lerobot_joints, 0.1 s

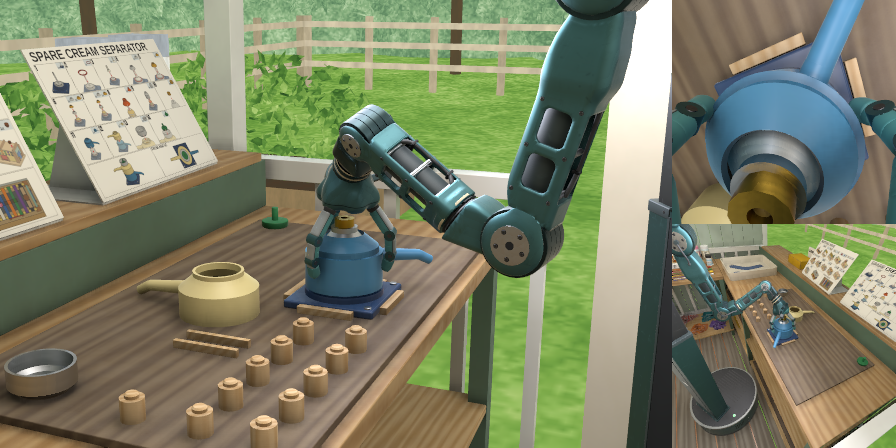R joints 41 8 116 -31 -83 -147, 335 -318 86, 2 -18 -98, -14 97 -18, 121, tips 0 -71 153, 58 34 153, -58 34 152. Torso joints 722. Base. Camera 546 991 491, -14 -96 -26, -99 15 0
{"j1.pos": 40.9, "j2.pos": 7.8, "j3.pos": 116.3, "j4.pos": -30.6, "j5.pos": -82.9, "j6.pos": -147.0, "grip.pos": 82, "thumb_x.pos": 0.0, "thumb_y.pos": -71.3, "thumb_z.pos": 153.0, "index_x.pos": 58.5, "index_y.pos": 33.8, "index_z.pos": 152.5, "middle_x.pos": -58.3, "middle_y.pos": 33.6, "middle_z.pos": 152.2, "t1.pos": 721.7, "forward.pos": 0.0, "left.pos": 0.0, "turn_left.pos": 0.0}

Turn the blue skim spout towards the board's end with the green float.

{"j1.pos": 44.7, "j2.pos": 5.3, "j3.pos": 119.4, "j4.pos": -19.4, "j5.pos": -77.1, "j6.pos": -159.4, "grip.pos": 72, "thumb_x.pos": 0.0, "thumb_y.pos": -64.8, "thumb_z.pos": 153.8, "index_x.pos": 50.0, "index_y.pos": 29.1, "index_z.pos": 153.4, "middle_x.pos": -47.9, "middle_y.pos": 27.6, "middle_z.pos": 152.9, "t1.pos": 721.8, "forward.pos": -0.1, "left.pos": 0.0, "turn_left.pos": 0.0}
